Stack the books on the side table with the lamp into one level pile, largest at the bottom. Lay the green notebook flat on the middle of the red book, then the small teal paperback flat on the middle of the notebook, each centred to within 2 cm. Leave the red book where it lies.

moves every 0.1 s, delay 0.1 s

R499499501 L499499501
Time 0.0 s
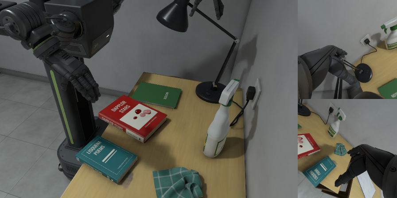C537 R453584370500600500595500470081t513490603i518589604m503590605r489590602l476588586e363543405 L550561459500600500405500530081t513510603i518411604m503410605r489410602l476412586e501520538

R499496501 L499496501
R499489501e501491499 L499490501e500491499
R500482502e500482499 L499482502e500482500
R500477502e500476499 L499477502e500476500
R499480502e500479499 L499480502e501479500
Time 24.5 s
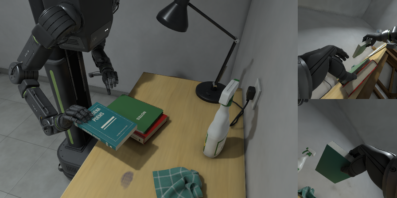C537 R449626392589501455500400499016t514523604i520552606m503552605r490551602l477551592e364624459 L457638453526553419484585550059t513496605i518425605m504425605r489425602l477422591e420636569

R506497569e481473522 L528497548l499491496e552491555
R506497569e478472511 L529497547i500495499r500494500e566486557
R506498569e479473503 L529497545r500496500e571480554
R505502568e482479495 L522498533e553482538
R505508565e487487489 L513499518e529489520
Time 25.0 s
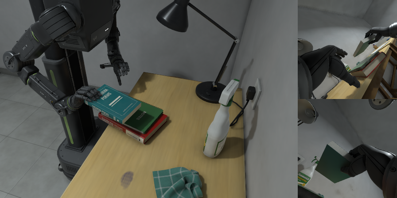C537 R452626420589500454500400500016t514523604i520552606m503552605r490551602l477551592e358614470 L468637473525553419484585550081t513511603i518412605m504411605r490411602l477414587e440632591

R503522553e495500482 Le510496507
R502534540t499534484i497478489m501491495r501496499l501498499e503512476
R501539523501499502500e506515474
R501536511502499505500e505512474
R501527504503499506500i501479490m501491496l501499500e502506479 L500500500
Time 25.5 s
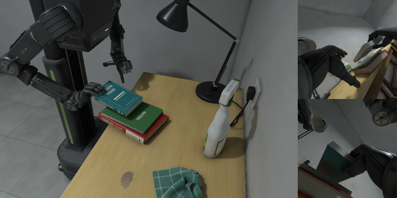C537 R453636438589501454501400499016t512523604i515552605m503552604r490551602l477551591e356613464 L470637475526553419484585550081t513511603i518412605m504411605r490410602l477414587e448630596

R500519501502499506500e500503484
R500511500502500504500e499501490
R500505500501500503500t504535484i503482493m501492497
Rt505536483l500499500
hold
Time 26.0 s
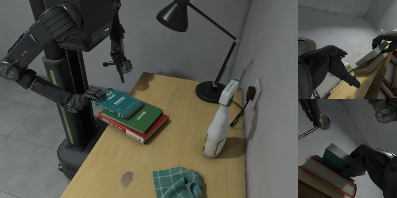C537 R453642438589507455506400497016t509523604i513551605m504552604r490552602l477551592e356615458 L470637476526552419484585550081t513511603i518412605m504411605r490410602l477414587e448629597

Rt506535483i504480491r500495498
Rm500491496l499498499
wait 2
L500501498
hold
Rt507535483
hold
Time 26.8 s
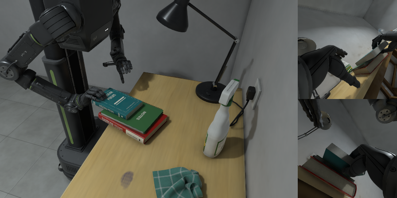C537 R453642438589507455507400497016t509523604i513551605m504552604r490552602l476551591e356615457 L469637475526552419484585550081t513511603i518412605m504411605r490410602l477414587e448630596

hold
Rt503519494i503489496m500496498r500498499l499499500
R501501500t499500500i499500500m500499500r500499500l499500500e500500494
Rt500499500i499501500m500501500r500501500l500501500e500501490
Rt500498500i499501500m500501500r500502500l500502500
R501502499t500499500i499502500m500502500r500502500l500502500
Rt500498500i499502500m500502500r500503500l500503500
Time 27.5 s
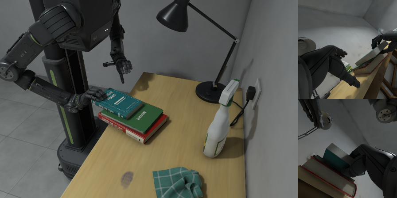C537 R453642438589508455507400497020t509521604i513554605m503554604r490554602l476553592e356615455 L469637475526552419484585550081t513511603i518412605m504411605r490410602l477414587e448630596

R501502499t501493500i501509500m500508501r500509500l500509500
R500502500t502490500i501512500m500511501r500513500l500513500
R496501503501500501500t503492500i502510500
R491500507501501502500r500506500l501507500
R484500511502502504500i501502500l501504500e490485505
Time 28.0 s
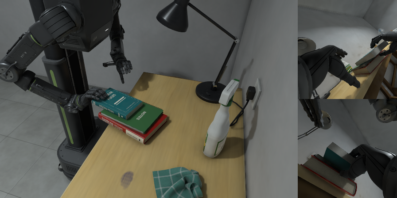C537 R453643438589508455507400496040t511512604i514565605m503565606r490566602l476565592e356615455 L469637475526553419484585550081t513511603i518412605m504411605r490410602l477414587e447630596

R480499515503503506500i503501500m500501500e487481502
R477499517504504508500e485478498
R477497516505504509500e484475499
R483485511505504509500e484475479
R491473504506504510500t500501500e489477453
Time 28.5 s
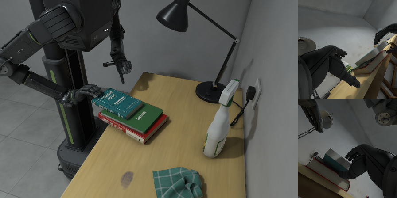C537 R445643444586518452516402491044t512511604i517567605m503567606r489568602l477569592e351607456 L469637475526552419484585550081t513511603i518412605m504411605r490410602l477414587e448630596

R500473499506505510500e494484447
R506481496506504510500e499491459
R510491494e503500479
R515496492e505506490
R525499486e508514495
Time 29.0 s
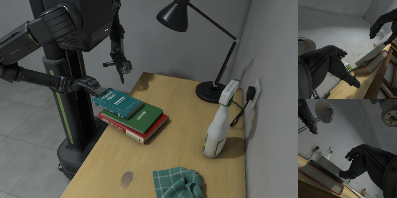C537 R444635444580533449528406482043t512512604i518567605m503567606r489568602l477569592e348601441 L469637475526553419484585550081t513511603i518412605m504411605r490410602l477414587e448630596

R536500479e513522497
R545500474e517528498
R546500474e519529498
R536499480e516522499
R522499487e510514499
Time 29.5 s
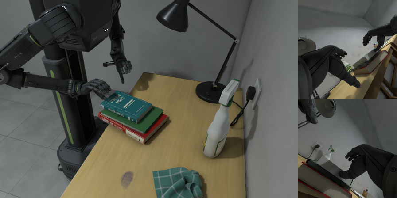C537 R456635437579533449528406482043t512511604i518567605m503567606r489568602l477569592e353610439 L469637475526553419484585550081t513511603i518412605m504411605r490410602l477414587e447630596

R509499495t501500500e504505500
R499500500500501500500e500501501
R486498508497505496500
R474497512493509491500
R462496506491512487500
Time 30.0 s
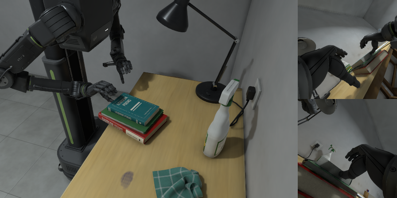C537 R462635434579532448527405482043t513511604i518567605m503567606r489568602l477569592e355613440 L469637475526553419484585550081t513511603i518412605m504411605r490410602l477414587e447630596

R456497494490513487500e490489522
R454499480490512488500e488485525
R456499470491511490500e488483537
R458500463492510491500e490484540
R461500457493508493500e494487541
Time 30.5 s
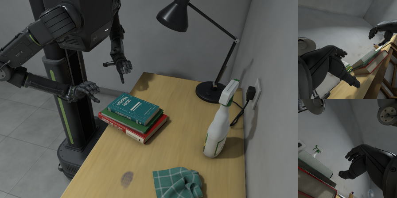C537 R445633430573512433509401492043t513511604i518567605m503567606r489568602l477569592e351608448 L469637475526552419484585550081t513511603i518412605m504411605r490410602l477414587e448630596

R462500454494507494500e498492537
R465499455495507495500e501497532
R474499467e502499522
R485499481498504498500e502501513
Re502501506
